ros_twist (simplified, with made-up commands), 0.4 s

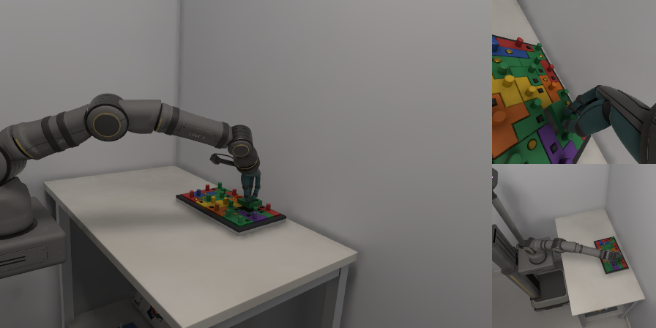R 649 -188 67, 3 2 -100, 92 38 4, 6, tips 13 29 104, 21 46 105, 5 48 105. Base. Camera -58 -972 435, 64 73 -25, 76 -64 7

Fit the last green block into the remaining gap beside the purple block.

twist: {linear: {x: 0.000, y: -0.001, z: -0.033}, angular: {x: 0.00, y: 0.02, z: 0.00}}
gripper: {position: 0.000}
thumb: {thumb_x: 0.000, thumb_y: 0.000, thumb_z: 0.000}
index: {index_x: 0.000, index_y: 0.000, index_z: 0.000}
middle: {middle_x: 0.000, middle_y: 0.000, middle_z: 0.000}
cmd_vel: {linear: {x: 0.000, y: 0.000}, angular: {z: 0.000}}
